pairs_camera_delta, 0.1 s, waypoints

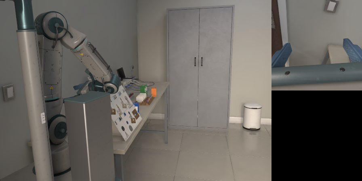R -307 16 1228, -90 20 38, 24 -50 83, 110. Base. Camera 654, -4 -97 -22

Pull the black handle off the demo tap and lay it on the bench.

position x=-1 y=+0 z=+0 | base forward=+39 left=-5 turn_left=-14.6
